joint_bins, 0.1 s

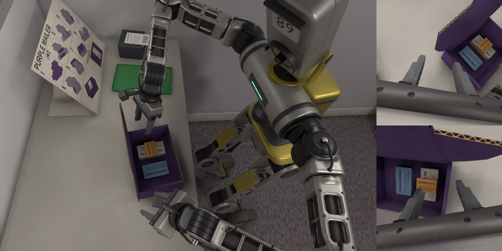R joints 103 37 -105 111 85 -66 58, 452 -84 125, 26 17 -95, 32 -94 -8, 61. L joints 89 73 -93 115 96 -41 -12, 478 205 151, 46 -56 -69, -77 -64 0, 52. Torso joints 367. Base. Camera 495 419 892, -21 -50 -84, -96 27 8

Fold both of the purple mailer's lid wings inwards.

127 139 128 134 121 136 115 142 128 128 128 128 128 128 128 120 128 128 128 128
